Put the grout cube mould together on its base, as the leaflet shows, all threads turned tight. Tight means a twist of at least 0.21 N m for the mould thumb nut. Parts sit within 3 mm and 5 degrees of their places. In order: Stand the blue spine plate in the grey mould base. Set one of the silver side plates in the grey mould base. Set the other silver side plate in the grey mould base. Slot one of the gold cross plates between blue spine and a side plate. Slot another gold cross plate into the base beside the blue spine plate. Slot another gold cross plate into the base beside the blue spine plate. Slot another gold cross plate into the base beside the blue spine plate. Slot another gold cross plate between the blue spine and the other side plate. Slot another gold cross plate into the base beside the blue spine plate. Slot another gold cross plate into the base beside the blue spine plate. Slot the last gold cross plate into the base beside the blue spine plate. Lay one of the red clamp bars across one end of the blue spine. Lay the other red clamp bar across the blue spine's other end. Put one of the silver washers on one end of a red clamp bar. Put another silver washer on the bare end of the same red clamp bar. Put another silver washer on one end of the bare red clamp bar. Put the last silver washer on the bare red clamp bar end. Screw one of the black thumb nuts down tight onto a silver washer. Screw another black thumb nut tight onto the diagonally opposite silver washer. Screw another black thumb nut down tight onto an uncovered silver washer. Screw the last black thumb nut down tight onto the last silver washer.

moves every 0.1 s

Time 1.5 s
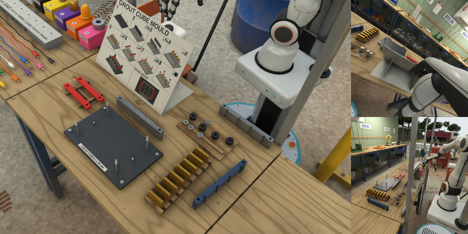C550 R521689549500600500421500438137t521485675i530648677m506649678r482650673l460647646e633604528

hold
hold
Ri501500500m501500500r500485502l500497502
Ri503500500m502500500r501441491l502469509
Ri503500500m503500500r502417458l509424494
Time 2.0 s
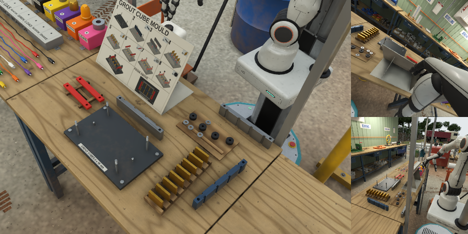C550 R520689549500600500421500438137t521485675i532648677m507649678r483605669l462624654e633604528

Rr503432425l510415454
Rr502471436l506448436
Rr501495468l501487452
Rl500501483
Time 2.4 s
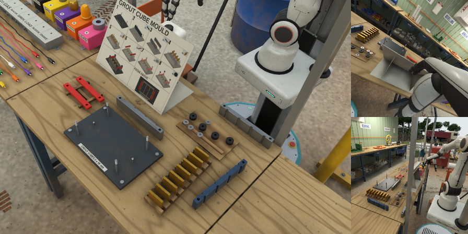C550 R521689549500600500421500438137t521484675i533648677m509649678r485557596l469554590e633604528

Ri501498501r501500497l501502492
R500494498t500506501i501491501m500494500
R501485496500499500500t500511502i500486501m500488500
R504481482500495500500t500512501i500489500m500488500
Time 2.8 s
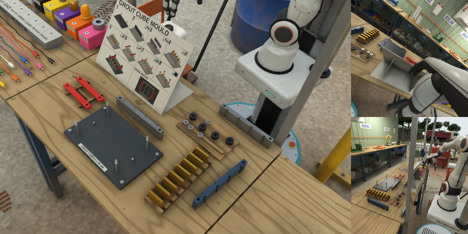C550 R521685547500600500422500437124t521493677i533636678m509640678r486557594l470556585e634604527

R507484463500489500500t500512500i500490500m500488500
R509490447500484500500t500510500i500489500m500488500
R511496440499482500500t500511500i500489500m500488500
R511500437499482500500t500511500i500490500m500488500
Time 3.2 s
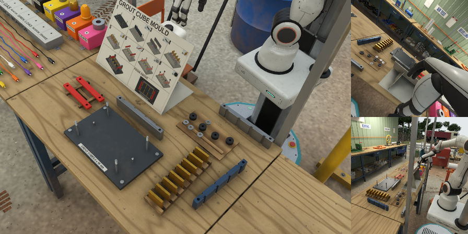C550 R526681524500600501439501421095t521507677i534622678m509625678r486557594l470556585e640605528

R512500435498481500500t500510500i500489500m500488500
R512500434498481500500t500510500i500489500m500488500
R512500434498481500500t500510500i500489500m500488500
R511500436498481500500t500510500i500488500m500488500
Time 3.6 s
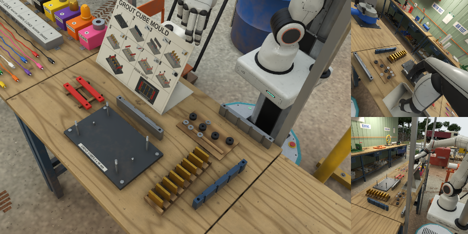C550 R532681496500600502464501407067t521520677i534608678m509609678r486557594l470556585e642605534

R511500436497481500500t500510500i500487500m500488500
R511500434497481500500t500510500i500487500m500488500
R511500436497481499500t500510500i500494500m500488500
R511500435497481499500t500511500i500494500m500495500
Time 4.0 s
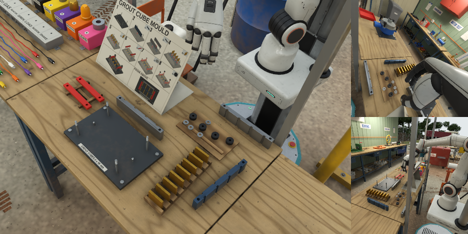C550 R538681468500600501493501400040t521533677i534595678m509593678r486557594l470556585e632604537

R511500435497481500500t500511500m500496500
R512500436497481500500t500506499i500493499m500496499r500500499l500500499
R512500436497482500500t500501500i500499500m500498500r499500500l500500499
R511500435497482500500t500504499i500499499m500499499
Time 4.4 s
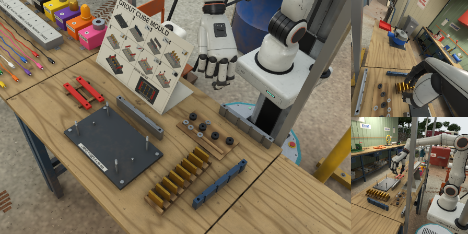C550 R544681440500600500522500402029t522540677i534590678m509590678r486557593l470556584e618603531

R511500435498481499500t500502500i500502500m500501500l500500501
R511501436498481499500
R511501435497481499500
R511500437497482500500l501500500
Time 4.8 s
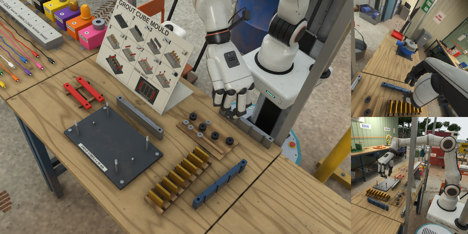C550 R550681412501600500549499413028t522542676i534591678m509591678r485557594l469556585e602608514

R512501436498481500500
R510515445498484499500
R506537462498489499500
R503553479498494500500
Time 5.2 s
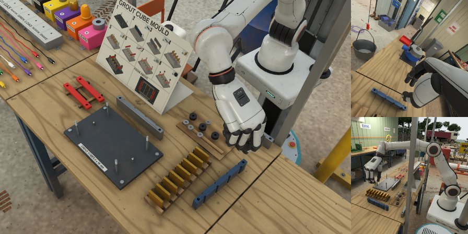C550 R554692390502600500566499425028t522542676i534591678m509591678r485557594l470556585e591618495

R501561493
R499565500
R499567502
R499563502
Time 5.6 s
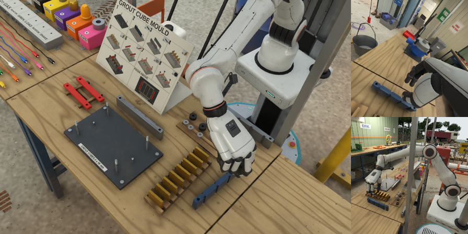C550 R555720389502600500567498426028t522542676i534591678m509591678r485557594l470556585e588623489

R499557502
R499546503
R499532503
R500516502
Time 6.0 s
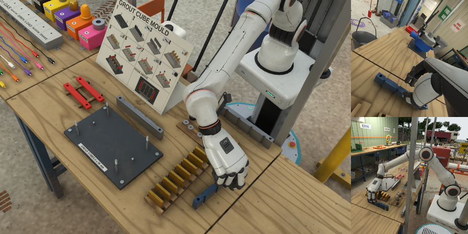C550 R554737390502600499567498426028t522542676i534591678m509591678r485557594l470556585e584628485

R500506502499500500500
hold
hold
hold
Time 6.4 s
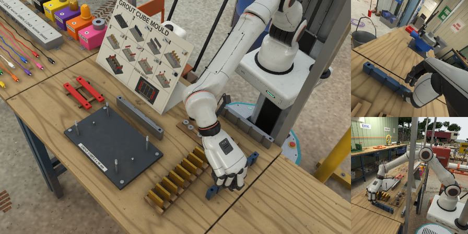C550 R554738390502600498567497426028t522542676i534591678m509591678r485557594l470556585e583628485

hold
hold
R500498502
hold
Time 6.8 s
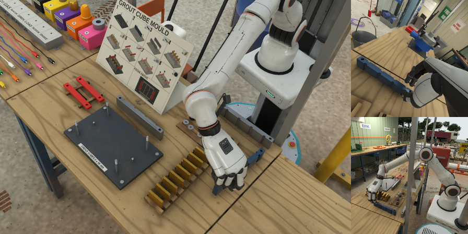C550 R554738390502600498567497426028t522542676i534591678m509591678r485557594l470556585e584628485

hold
R501498502
R505496505
R511493509
R521493516
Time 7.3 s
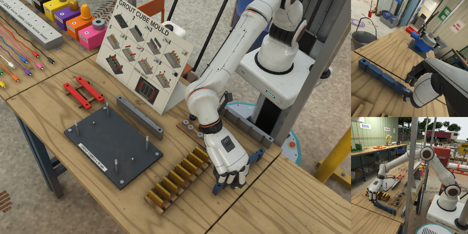C550 R556737392502600498567497426028t522542676i534591678m509591678r485557594l470556585e585626487

R528494522
R531495524500501500500
R529497522
R519503515
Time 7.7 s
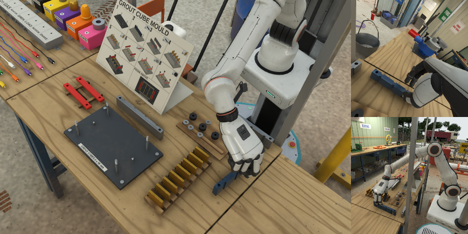C550 R569735401501600498566497425028t522542676i534591678m509591678r485557594l470556585e594617495

R509508508
R503507503
hold
hold
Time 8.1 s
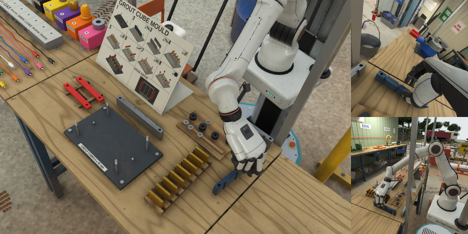C550 R571738403502600498566497425028t522542676i534591678m509591678r485557594l470556585e594617495

hold
R500505502
R500512502
R500516501
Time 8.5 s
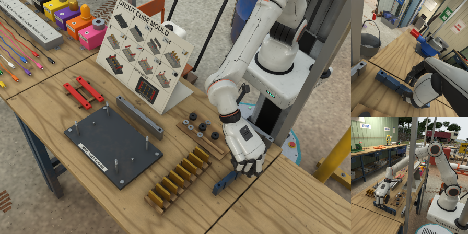C550 R571740403502600498566497425028t522542676i534591678m509591678r485557594l470556585e593618494

R500516501
R501515501
R500513502
R500506501
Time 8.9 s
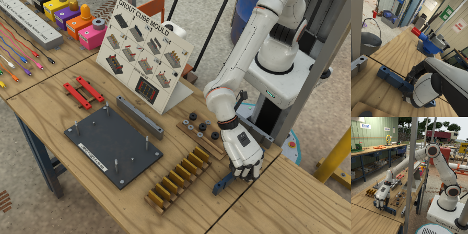C550 R571747403502600499566498425028t522542676i534591678m509591678r485557594l470556585e591620491

hold
hold
R500499502500500501500
hold
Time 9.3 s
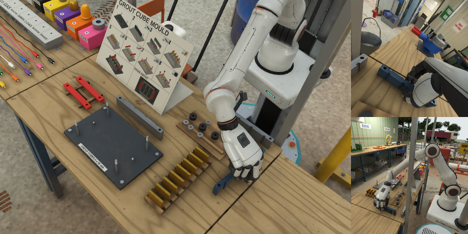C550 R571748403502600499566498425028t522542676i534591678m509591678r485557594l470556585e591620491

hold
Rt500502500i500497500m500498500
Rt500504500i500495500m500496500
Rt500504500i500495500m500496500
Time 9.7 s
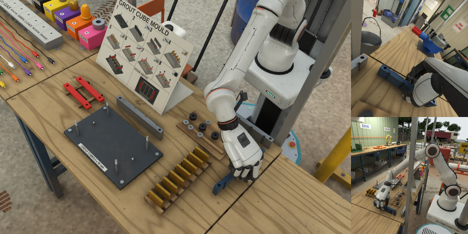C550 R571748403501600499566498425022t522545676i534587678m509588678r485557594l470556585e591620491

Rt500504500i500495500m500496500
Rt499504500i500499500m500496500
Rt499504500m501500500
Rt500504500m500501500
Rt500504499i499496499m500497499l500500499
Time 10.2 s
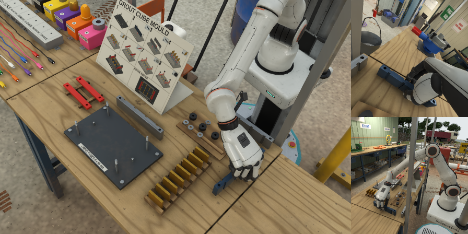C550 R571748403501600499566498425016t521550677i534587678m509587678r485557594l470556585e591620491

Rt501514495i498490497m499490496r500501496l500500497
Rt503524491i498485495m499486494r500500496l501500496
Rt503527490i498485495m499486494r500500496l501501496
R500498501t503527490i498485495m499486494r500500496l501501496
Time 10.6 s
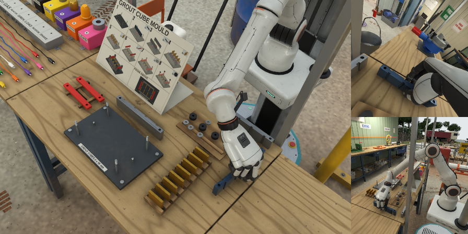C550 R571748403501600499566498425012t521551676i534584678m508584677r486557589l470556580e591620491

Rr500501496
R500495501r500501496l501501497
R500491501r500501496l500501497
R500486501
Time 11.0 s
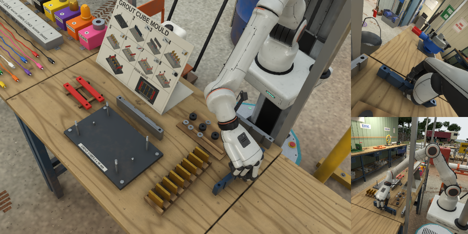C550 R571748403501600499566498425012t521550676i534584678m508584678r486558584l469558576e591620492

R500481501r500501496l500501497
R500475501
R500466501m500487494r500501497l500501497
R499462501
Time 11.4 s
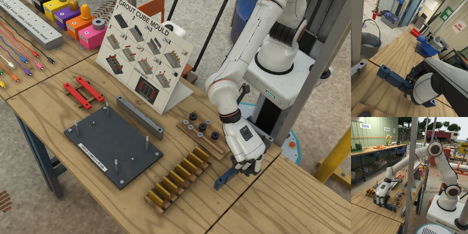C550 R571738403501600498566498425012t521550676i534584678m509584678r486559580l469559573e594617495

R496462501500502500500t503528489r499502499
R484468502500506499500
R469473503500510499500
R454482504500514500500
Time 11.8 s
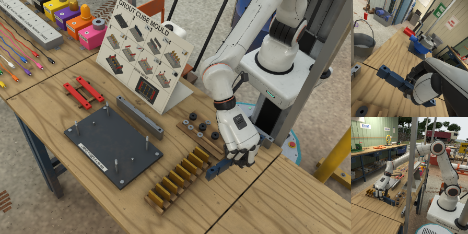C550 R561727403502600498557498418012t522551676i534584678m509584678r485560580l469559572e595615500

R446491505500517500500
R441495505500519500500
R440495505499519501500
R442494506499519502500
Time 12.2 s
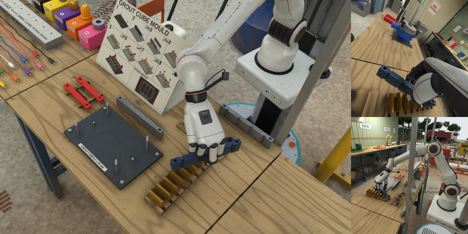C550 R536727404502600498532498405012t521551676i534584678m509584678r485560580l469559572e587618500

R442494508500520502500
R442494509500521501500
R443494511499521502500
R443494514499521502500
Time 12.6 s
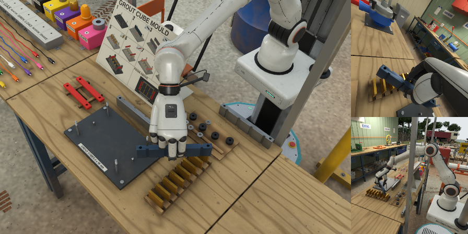C550 R510727407502600498501498400012t522551676i534584678m509584678r485560580l469559572e579622500

R443494517499522502500
R445494521500523502500
R446494524500524502500
R447493526500524502500
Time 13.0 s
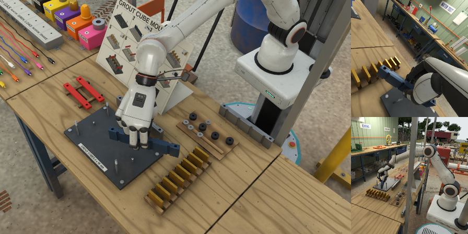C550 R485727415501600498466498406012t522551676i534584678m509584678r485560580l469559572e573625502

R448493528500524503500
R451494528500524503500
R455496526500522502500
R466502519500516502500
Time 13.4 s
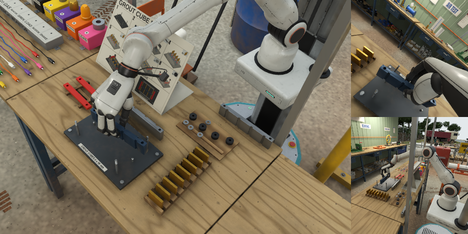C550 R464728426501600498437499422012t521551676i534584678m509584678r485560580l469559572e567629504

R478509513501510503500
R489512507501506502500
R495511503500503502500
R499507500
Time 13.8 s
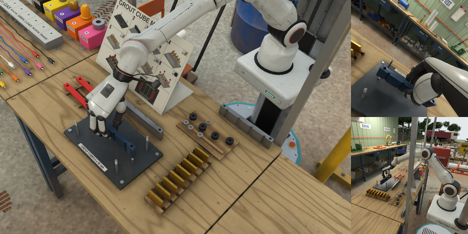C550 R459735429499600498431498428012t522551676i534584678m509584678r485560580l469559572e564632503

R501504500
hold
R501496501
hold
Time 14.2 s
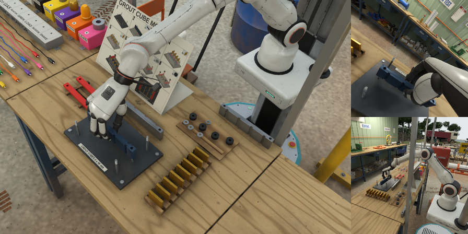C550 R459737428498600498431498428012t522551676i534584678m509584678r485560580l469559572e563633503

hold
hold
hold
R501493500
hold
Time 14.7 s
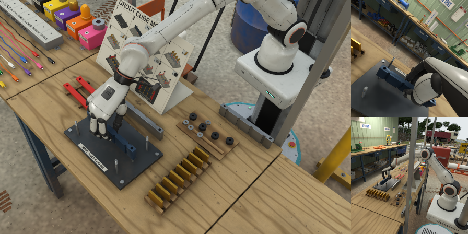C550 R459737428498600498431497428012t522551676i534584678m509584678r485560580l469559572e563633503

hold
hold
R501495501
R502497502500501501500
R503499502500501502500
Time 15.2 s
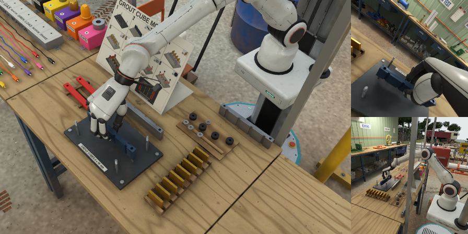C550 R459738429498600498431497428012t522551676i534584678m509584678r485560580l469559572e563633503

R503499502499501502500
R502499502
R501499501500500501500
R501500501
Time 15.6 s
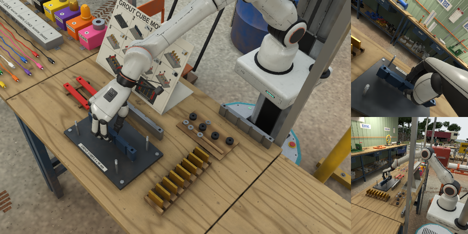C550 R459740429496600498430495429012t522551676i534584678m509584678r485560580l469559572e564632503

R502500500
R501499501
R501496501
hold
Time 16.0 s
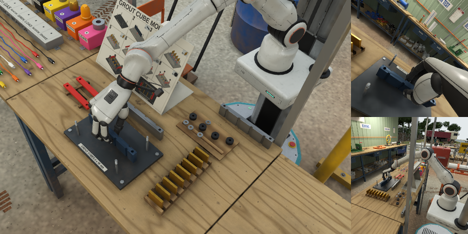C550 R460742429496600498430495428012t522551676i534584678m509584678r485560580l469559572e563633502

hold
R501498500
R501502500
R501503501
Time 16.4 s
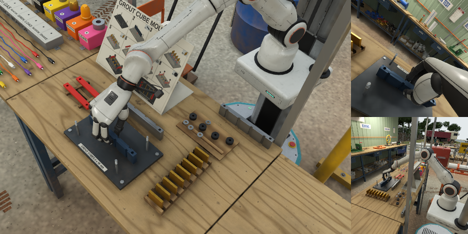C550 R460743429496600498430495428012t522551676i534584678m509584678r485560580l469559572e563633502

R501501501
R501497501
hold
hold
R501502501t502514496i498493498m499493497
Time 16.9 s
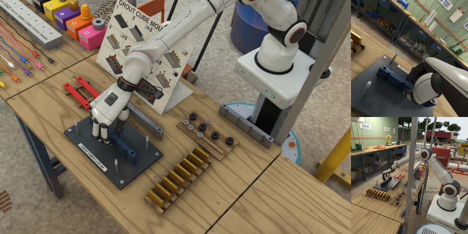C550 R460744429496600498430495428012t522551676i534584678m509584678r485560580l469559572e563634502

Rt500499500i500499500m500499500
Ri500501500m500501500
R501500501t500499500i500502500m500502500
R502491501t500499500i500503500m500503500
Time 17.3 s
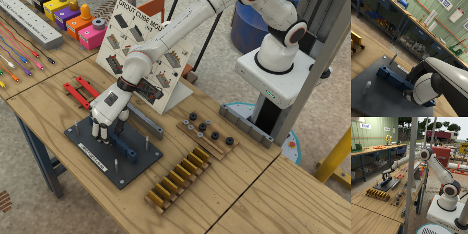C550 R460744429496600498430495428017t521548677i534586678m509586678r485560580l469559572e562634502

R503479503t500498500i500503500m500503500
R511468512t500494500i500505500m500505500r500499502l501498504
R521466525500499499500m500503500r500497509
R532476539500498498500m500501499l501497508
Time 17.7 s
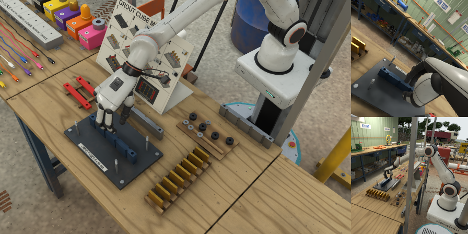C550 R465731436495600497431495428027t521543677i534591678m509591678r486558586l469557576e569626507

R539492548r500499504l500499505
R540504548501498498500r500500503l500500504
R535510542501498497500r500500503l501500502
R523516527l501500502
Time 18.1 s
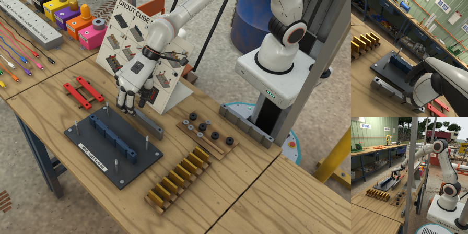C550 R480733456497600497432496427028t521542677i534591678m509591677r486557591l469556582e581615517

R510519512r500500503l501500502
R503513503r500500503l500500502
R501505501
R501500501l501499501
